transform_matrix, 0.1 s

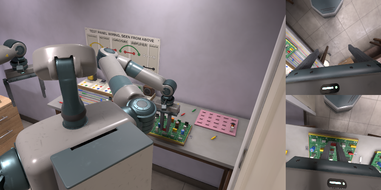R 232 -532 56, 0 0 -100, 89 45 0, 23. L 623 28 254, 0 0 -100, 0 100 0, 128. Base. Camera -440 150 837, 68 -53 -51, -61 -80 2
right matrix: -0.455 0.891 0.004 0.232 0.891 0.455 0.000 -0.532 -0.002 0.003 -1.000 0.056; gripper: 0.023
left matrix: -1.000 0.000 -0.002 0.623 0.000 1.000 0.002 0.028 0.002 0.002 -1.000 0.254; gripper: 0.128
base: 0.000 0.000 0.000

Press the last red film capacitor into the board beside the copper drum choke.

right matrix: -0.455 0.891 0.004 0.233 0.891 0.455 -0.001 -0.532 -0.002 0.003 -1.000 0.052; gripper: 0.000
left matrix: -1.000 0.000 -0.003 0.624 0.000 1.000 0.002 0.028 0.003 0.002 -1.000 0.254
